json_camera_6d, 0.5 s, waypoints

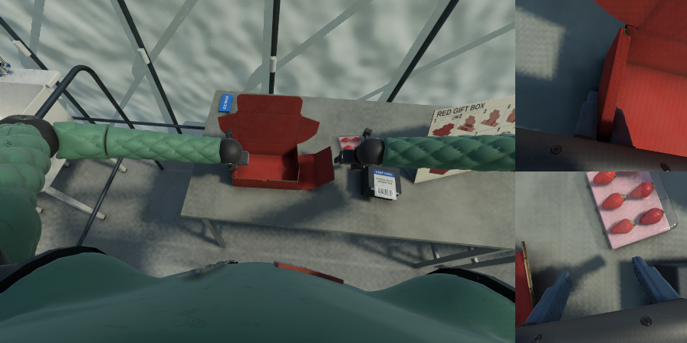R 356 -41 900, 2 8 100, 100 5 -3, 76. L -87 -42 948, 2 11 99, 100 5 -3, 10. Base. Head 3 60. Camera 832, 0 -50 -87
{"right": {"position": [0.356, -0.041, 0.900], "rotation": [0.051, -0.995, 0.082, 0.998, 0.049, -0.027], "gripper": 0.076}, "left": {"position": [-0.087, -0.042, 0.948], "rotation": [0.056, -0.993, 0.104, 0.998, 0.053, -0.028], "gripper": 0.010}, "base": [0.000, 0.000, 0.000], "head": [0.056, 1.042]}

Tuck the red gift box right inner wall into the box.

{"right": {"position": [0.271, -0.068, 0.864], "rotation": [0.051, -0.995, 0.082, 0.998, 0.049, -0.027], "gripper": 0.076}, "left": {"position": [-0.088, -0.041, 0.950], "rotation": [0.055, -0.995, 0.083, 0.998, 0.053, -0.028], "gripper": 0.009}, "base": [0.000, 0.000, 0.000], "head": [0.054, 1.041]}
